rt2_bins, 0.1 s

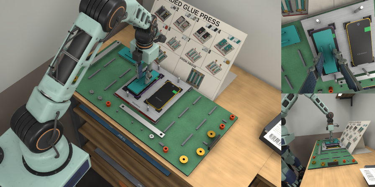R 544 -7 66, 0 0 -100, -13 -99 0, 29. Base. Camera -250 -516 1137, 52 34 -78, 56 -83 1

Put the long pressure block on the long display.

0 128 128 128 128 128 128 177 128 128 128
